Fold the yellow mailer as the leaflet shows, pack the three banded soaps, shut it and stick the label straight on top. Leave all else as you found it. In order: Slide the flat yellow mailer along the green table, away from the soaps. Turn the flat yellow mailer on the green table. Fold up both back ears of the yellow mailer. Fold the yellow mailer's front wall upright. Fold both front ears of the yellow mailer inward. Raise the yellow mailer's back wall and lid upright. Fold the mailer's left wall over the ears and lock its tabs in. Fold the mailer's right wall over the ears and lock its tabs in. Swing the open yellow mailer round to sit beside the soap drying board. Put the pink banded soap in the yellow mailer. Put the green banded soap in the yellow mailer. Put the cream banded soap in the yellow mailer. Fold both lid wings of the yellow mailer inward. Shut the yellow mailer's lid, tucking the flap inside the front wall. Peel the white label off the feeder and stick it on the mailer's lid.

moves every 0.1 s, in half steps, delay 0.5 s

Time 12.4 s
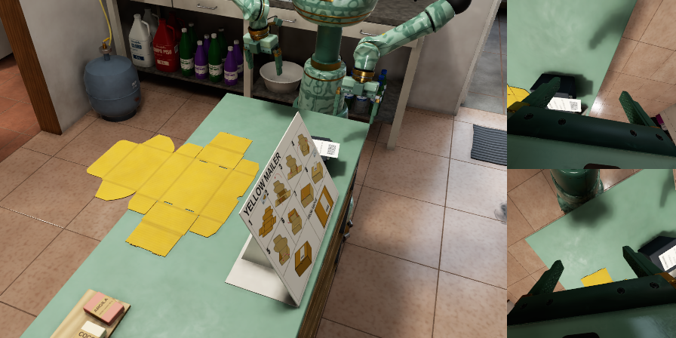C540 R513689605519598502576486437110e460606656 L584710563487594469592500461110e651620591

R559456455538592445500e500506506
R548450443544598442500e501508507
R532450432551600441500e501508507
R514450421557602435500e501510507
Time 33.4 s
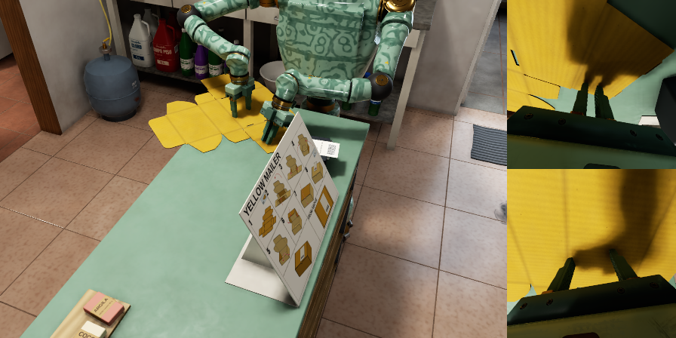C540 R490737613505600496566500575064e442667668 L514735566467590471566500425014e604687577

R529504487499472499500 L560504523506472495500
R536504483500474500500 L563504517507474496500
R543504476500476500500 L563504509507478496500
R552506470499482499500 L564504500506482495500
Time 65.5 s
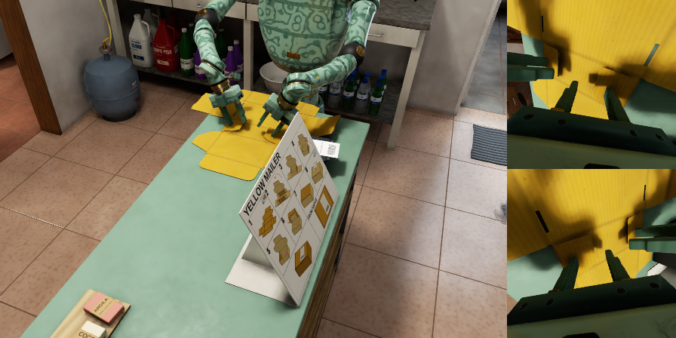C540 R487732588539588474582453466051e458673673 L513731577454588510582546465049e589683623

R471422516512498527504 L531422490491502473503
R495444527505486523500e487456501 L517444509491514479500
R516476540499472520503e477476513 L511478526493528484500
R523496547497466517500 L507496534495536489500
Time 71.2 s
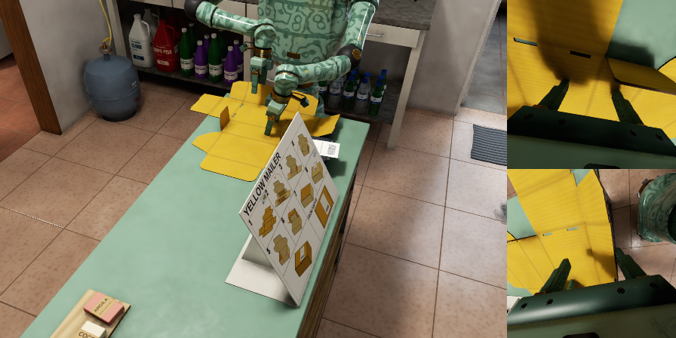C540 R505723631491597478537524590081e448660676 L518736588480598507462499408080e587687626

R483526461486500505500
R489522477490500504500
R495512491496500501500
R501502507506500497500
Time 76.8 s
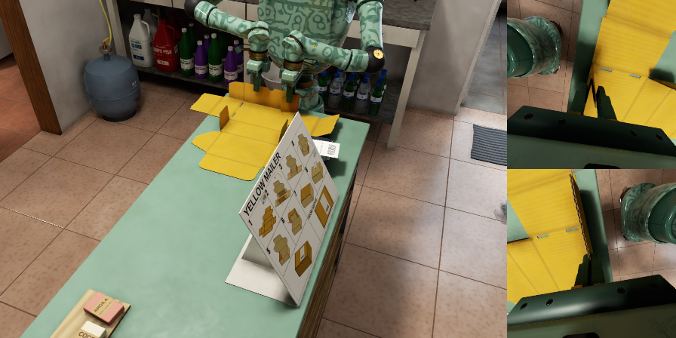C540 R505723630498600495538505592003e448659675 L536724616498600495463495407020e608687622

hold
hold
L500498500501500499510
L500498500501500499507
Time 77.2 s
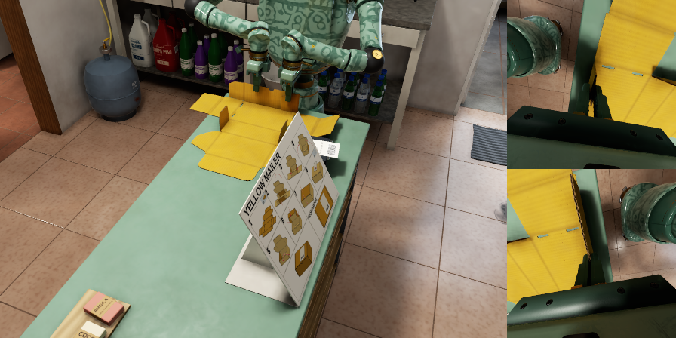C540 R505723630498600495538505592003e448659675 L535724617497600495462494408009e607687623

hold
L501500501500500500500
Le503490494
L499500501e508462479
Le509434466
Le508422465
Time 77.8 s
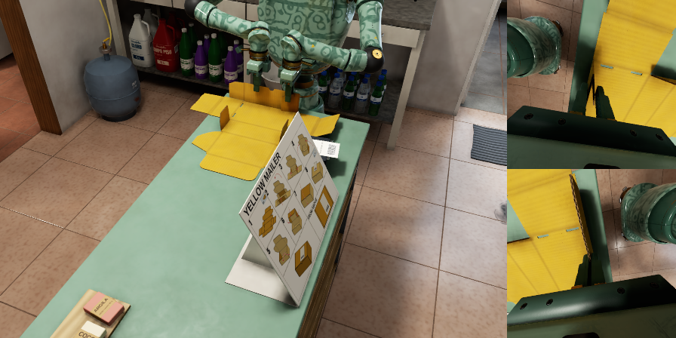C540 R505723630498600495538505593003e448659675 L535724617498600495462495408016e607686622

Le507418469
Le501416475
L500496500e496416479
Le488416484
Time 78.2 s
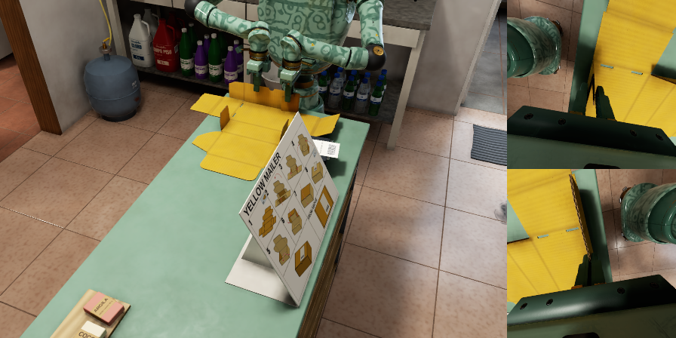C540 R505723630498600495537505593003e448659675 L535724617498600495462495408016e607683621

Le482414490
Le479412495
Le473412501
L493496504499500501503e469428505
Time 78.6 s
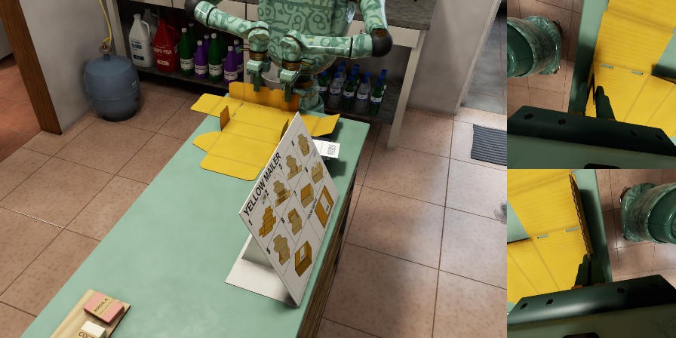C540 R505723630498600495538505593003e448659675 L535725617498600495462495408016e608666614

L480494511e464460506
L467494517
L460494521
L464496517501500499481
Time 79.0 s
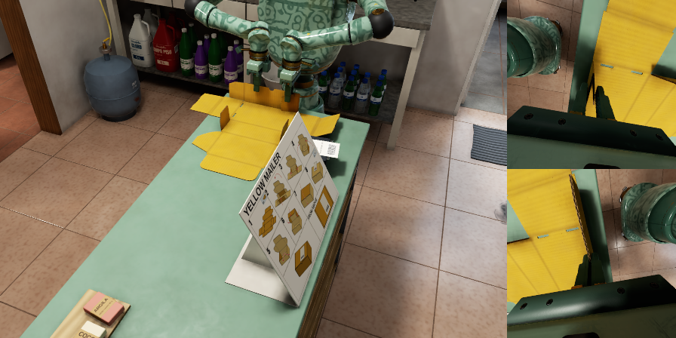C540 R505723630498600495538505592003e448659676 L535725617498600495463495407016e605648612

L481498509
R501500501500500500519 L494498503
hold
hold
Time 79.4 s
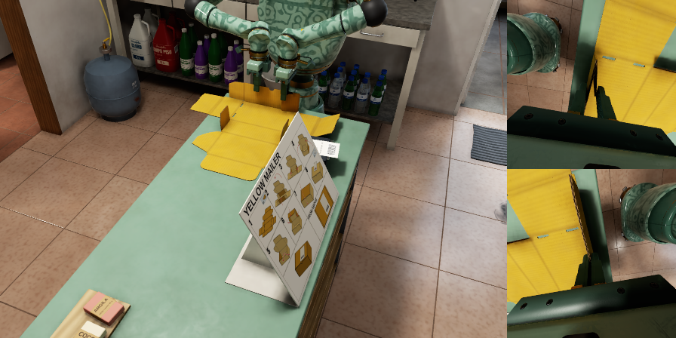C540 R505723630498600495537505593003e448659675 L531724619498600495463494407019e598639613

hold
R498482504500500500509
R493448513
R481434529500500500513
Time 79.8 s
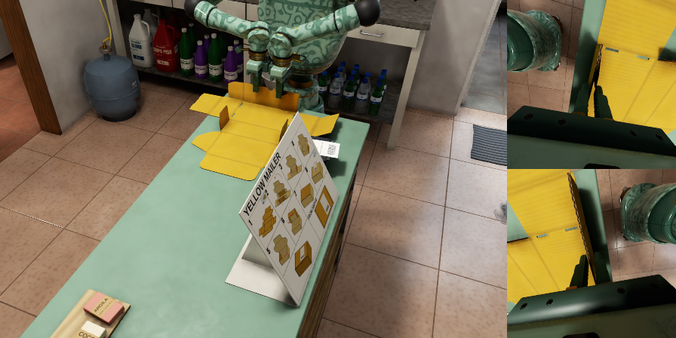C540 R505723630498600495537505593022e448659676 L527723621499600495463495407011e593639613

R460456554e449472542
R443482573500500500513e440494562
R435496583
R441512575503500500503
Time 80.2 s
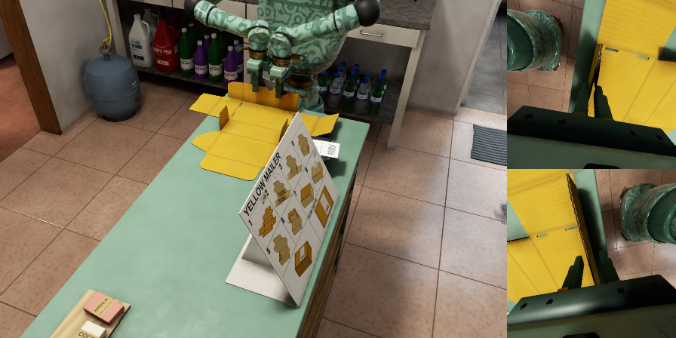C540 R505720631498600495537505593031e448659676 L527723621499600495463495407011e593639614

R460542554
R477558528
R486556502
R488538481
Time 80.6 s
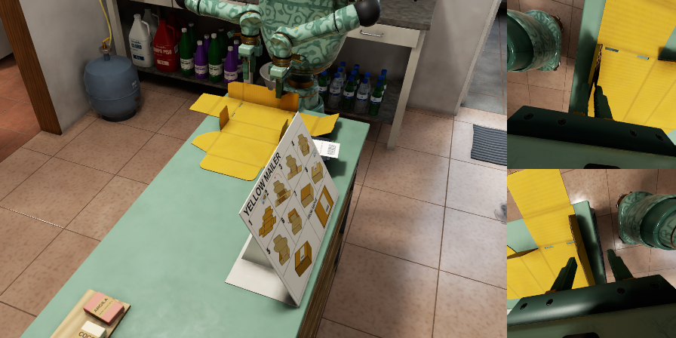C540 R496712643498600494537506593057e439653684 L527723621498600495463495407011e593639613

R487520466
R487506457
R491502453
R504500446
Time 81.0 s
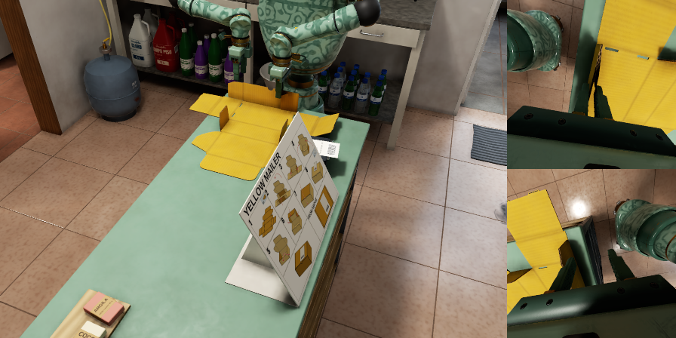C540 R488721652498600495537505593060e431657695 L527723621498600495463495407011e593639614

R524500441
R544498445499500501487 L501500501501502501500
R559498458
R562498475497500500478
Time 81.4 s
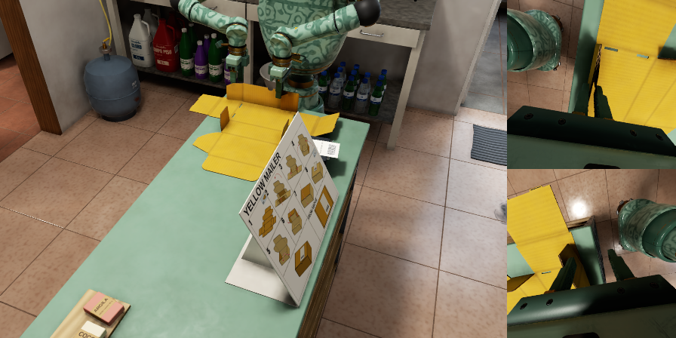C540 R485725644498600496537504593059e432661694 L527723621498600495463495407011e593639614

R553498489
R540498498499500499489
R528500501
R517500501
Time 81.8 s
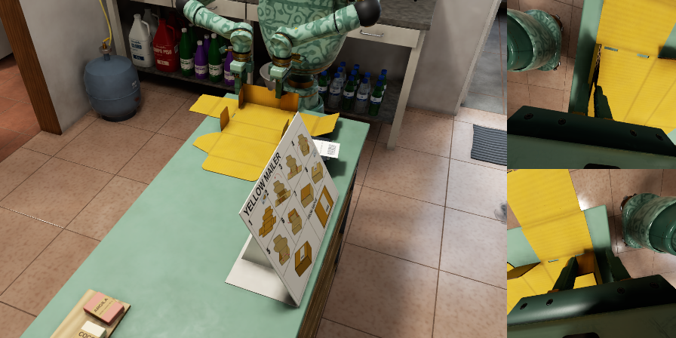C540 R491725633498600496537504593045e439661685 L527723621498600495462495408011e593639613

hold
hold
R501498501500500500481
hold
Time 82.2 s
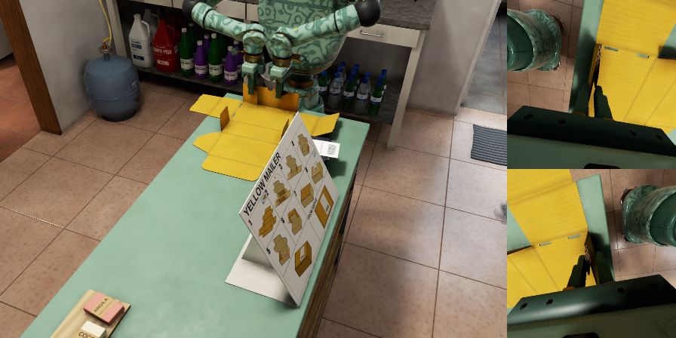C540 R501725630498600495538505593019e446661678 L527723621498600495462495408011e593639613

hold
hold
R503500503
hold
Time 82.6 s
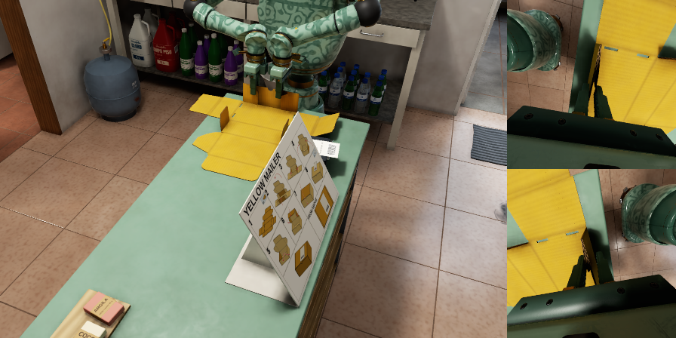C540 R502725630498600495538505592010e447661677 L527723621498600495462495408011e593639613

hold
R503500503500498500510
R503500503500498500506
L500498500
hold
R494496503500500500524
R479494504
R459488509500500500540
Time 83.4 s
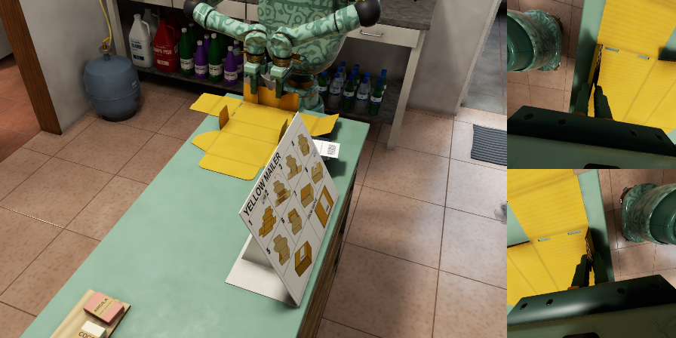C540 R502725630498600495538505592020e447661677 L527723621498600495462495408011e593639613

R437484515500500500517
R434468518500500500504 L501500501500500500511
R451440516
R477434505500506500500 L503480497500500500512
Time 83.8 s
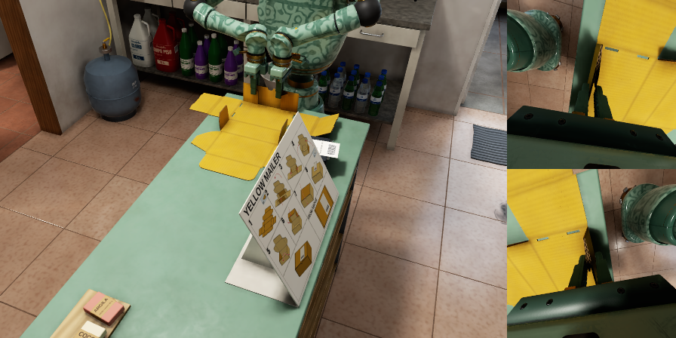C540 R502725630498600495538505593016e447661677 L527723621498600495462495408011e593639613

R500458492500520500500 L506442492
R513486482500534500500 L510426482499492501500
R516496476499538499500 L511448471500478503500
R518496475499538499500 L510474461498466504503
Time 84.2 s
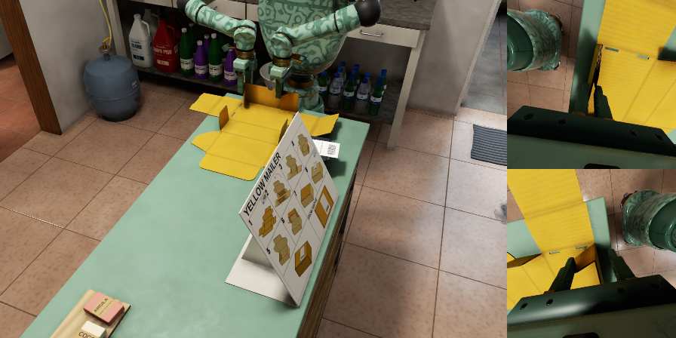C540 R491721633498600495538505593060e439659684 L527723621498600495462495408018e593639613

R518494475499536499500 L510490452498462504500
R518494475499536499500 L513494447498462504500
R518496478499536499500 L513496444497462506500
R518496478497538497500 L513496444497460506504
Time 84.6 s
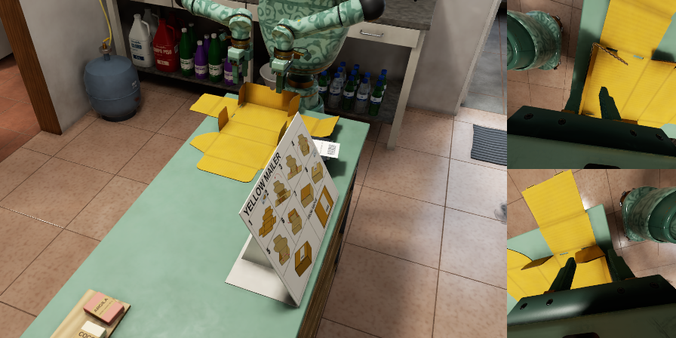C540 R489712632498600495550505587060e438652684 L528714619497600495464494407030e596633614

R518496478497538497500 L513496444497460506500
R516498479499536499500 L513494444497462506500
R518500481499536499500 L512496445496462504500
R519498482496536498500 L509498448497462506500
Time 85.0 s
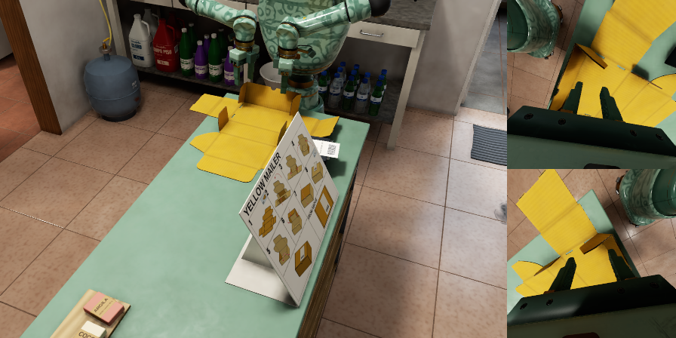C540 R493711626498600495571505570060e442650679 L530711609496600493490493401033e600631614

R515498483496536498500 L503500453497462506500
R515500486497536497500 L498502458498462507500e486502500
R515502486499536496500 L493506460497462508500e487502501
R515502486499536499500 L490506463495464510500e487502501
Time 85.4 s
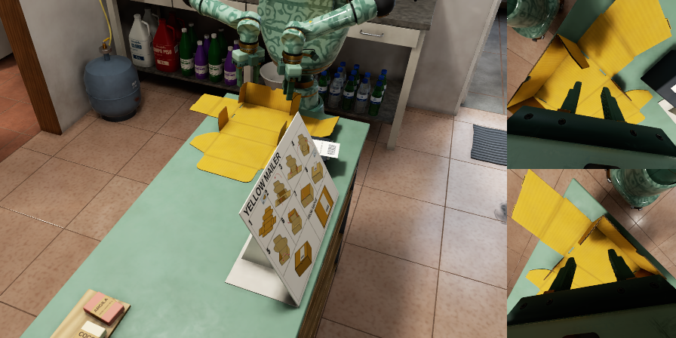C540 R496711622498600494588505548060e447648675 L533710597494599490519491402037e603631613

R516500488499538499500 L488506464495464510500
R517502489497538497500 L487508466497462508500
R514504489497536497500 L485508467498462510500
R512506492497536497500 L485508467498462510497
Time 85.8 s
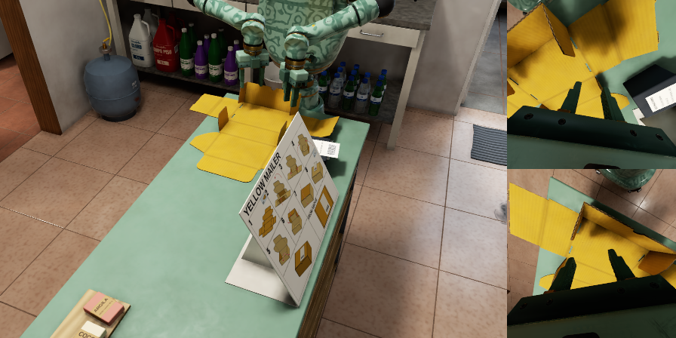C540 R500711618497600493597504522060e451646672 L534710587494599487546491412037e602631613

R512508492497536497500 L487508466495462510500
R512516492499532499500 L487508466495464510500
R513532490499524499500 L485508467497464511500
R512554492499516499500 L491506473497470508500
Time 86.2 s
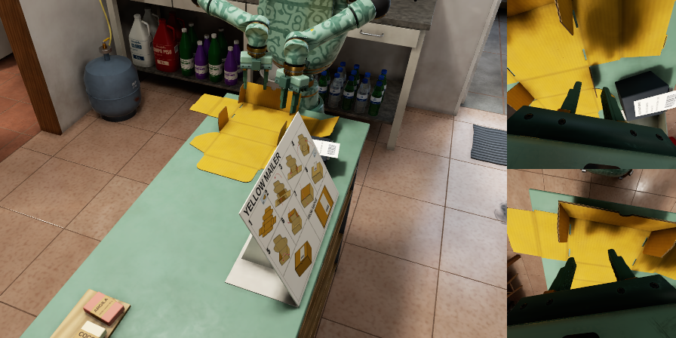C540 R503712615497600493600503494060e455645670 L531712579492598482569493428037e598632613

R507580496 L495502486498484504500
R503578500
R500544503
hold
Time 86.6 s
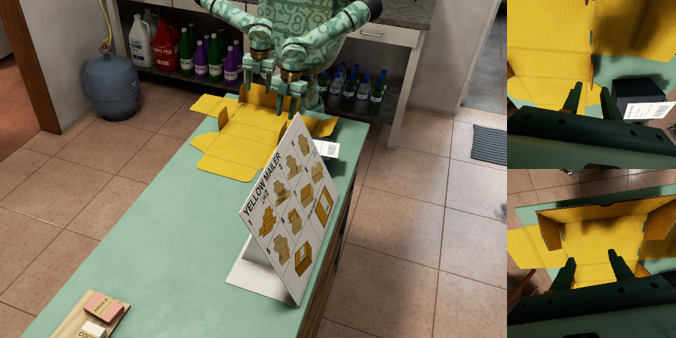C540 R506714613497600492595501469060e458644668 L528714571490597478586497450034e594635614

hold
hold
hold
R496518493500504500500 L497524497500500500496
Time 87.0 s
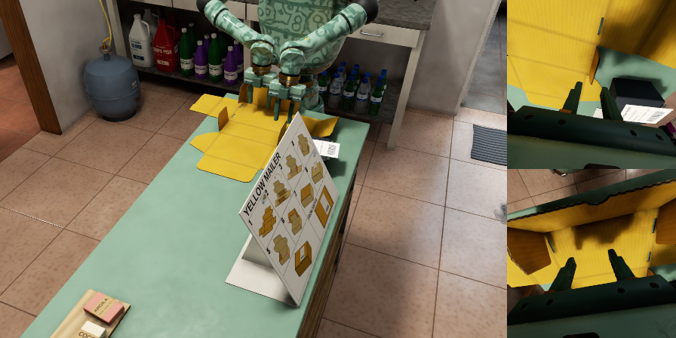C540 R507728612497600493593500462060e461653666 L526715567490597476593500462034e591637614

R493536487500506500500 L492550494500502500493
R495536489 L490562493500504500496
R499524496 L492556491499504499493
R501516501 L494534497
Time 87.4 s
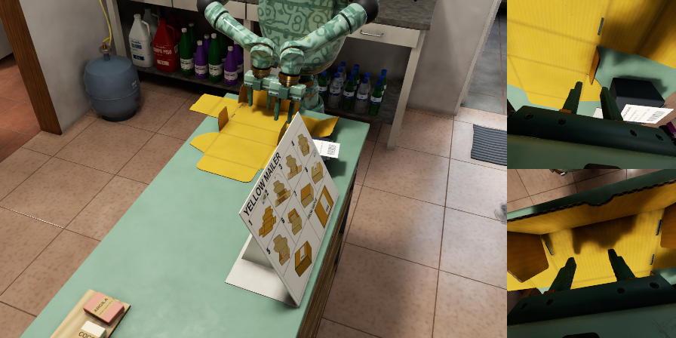C540 R507730612497600492593500463060e461654666 L527715567490597476593500462034e591637614

R500512503 L499510501499502501493e493500501
R500514503 Le501492499
L500500500500500500495
hold
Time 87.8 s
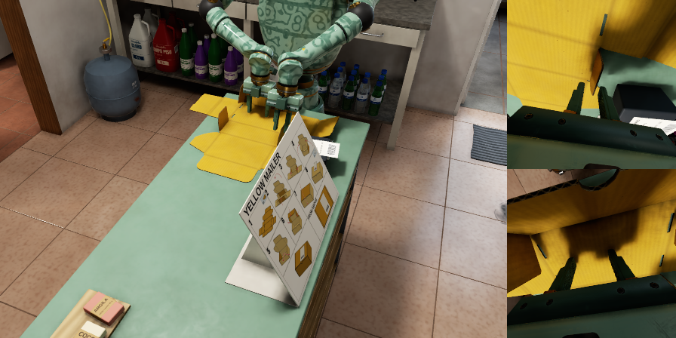C540 R506736609497600493592500460060e463658666 L525725566490597477592500460020e588644614

L499500499500500500497
hold
L500496500500500500500
L504488507
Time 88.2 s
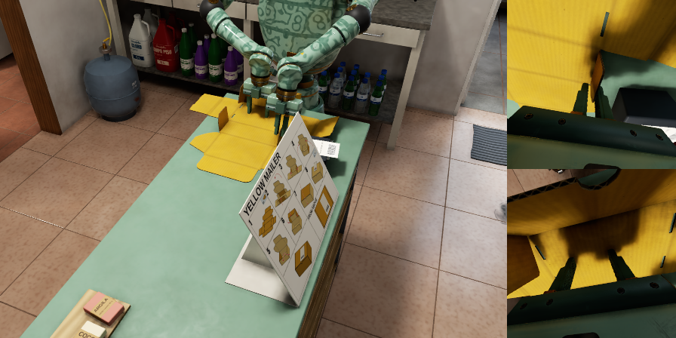C540 R506737609496600492592500460060e463659666 L525728566489596476591500459006e586646615

L508478517500500500497
L512470530
L514468539e537472493
L517472544503502500504
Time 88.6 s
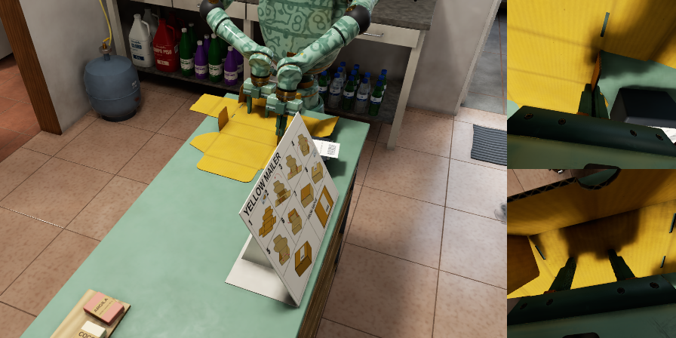C540 R506737609496600492592500460060e463659666 L525728566489597476592500460003e586647615

L518478551
L520486556
L517496556
L517504556
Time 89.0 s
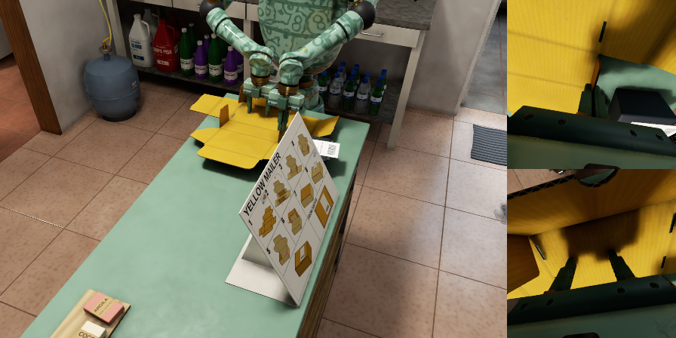C540 R506736610497600492592500461060e463659666 L527724570489596474592500461003e589642614

L515514554e523498498
L516522549e523516495
L513528543e517522495
L509530533
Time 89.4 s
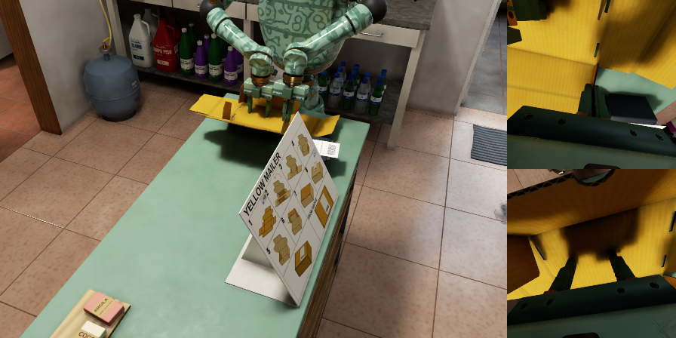C540 R506737610497600493592500461060e463659666 L531721579489596474592500461003e597636613

L506528527
L502520517
hold
L497510503
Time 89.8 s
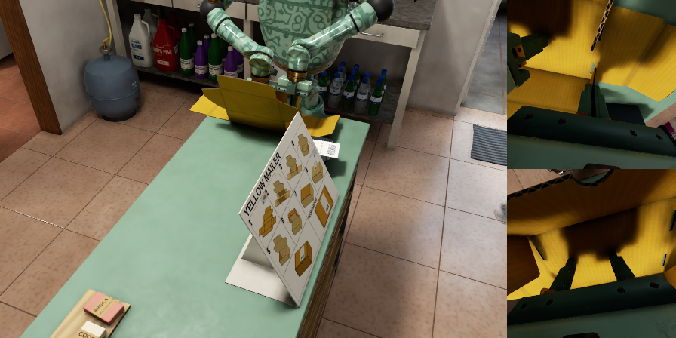C540 R506737610497600493592500461060e463659666 L535723588489596474592500461003e602635613

hold
L497510503504502499490
L501520510
L502530517
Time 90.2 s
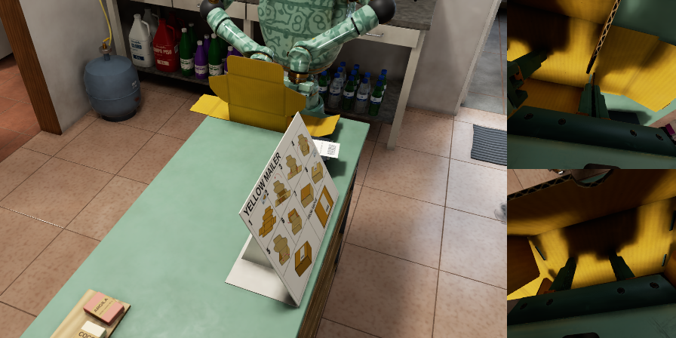C540 R506737610497600492592500461060e463659666 L536726592489596475592500461003e604636612

L501528516
L498520507504504499500
hold
hold
hold
